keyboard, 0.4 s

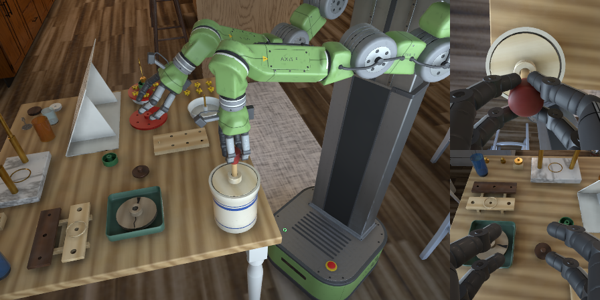R -243 532 808, -71 67 -20, -27 0 96, 47, tips 18 -31 147, 18 31 147, -18 31 147, -18 -31 147. L -1 577 646, 0 100 1, -25 -1 97, 5, tips 21 9 144, 18 -12 144, -18 -11 144, -18 13 144. Base. Camera 831, -3 66 75, 100 4 0

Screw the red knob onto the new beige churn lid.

L> a1 f1 w1 e47 x5
